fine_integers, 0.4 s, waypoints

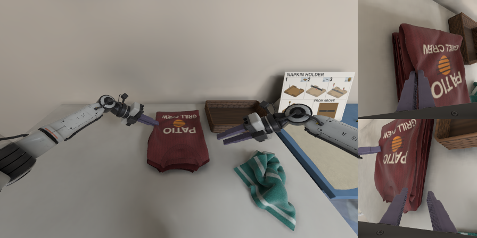R 488 -197 908, 17 70 -69, 0 -70 -71, 44. L 629 129 867, 24 -68 -69, 0 -71 71, 5. Base. Head 0 42. Camera 154 0 1333, 74 0 -67, 0 -100 0
48849,-19695,90827,-23458,785,-2021,4402,62883,12905,86743,23435,1240,2857,513,0,0,0,8,7338

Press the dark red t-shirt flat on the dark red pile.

48881,-19669,90847,-23458,786,-2022,4402,62574,13478,86879,23440,1239,2855,637,-3,0,0,8,7340
